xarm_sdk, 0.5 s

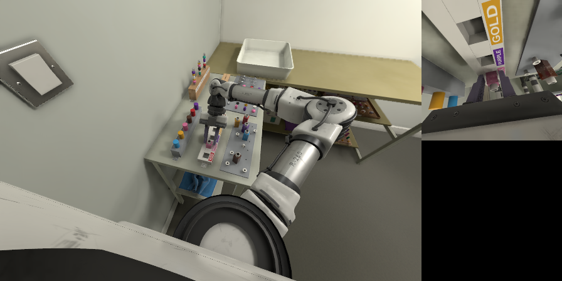R 606 124 45, -58 0 -81, -1 -100 0, 32. Camera 242 20 543, 59 16 -79, 27 -96 0
arm.set_servo_cartesian([605.7, 124.0, 44.9, -180.0, 35.7, -0.4])
arm.set_gripper_position(247)

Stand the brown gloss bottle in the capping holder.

arm.set_servo_cartesian([592.7, 88.4, 104.8, -180.4, 24.3, -9.7])
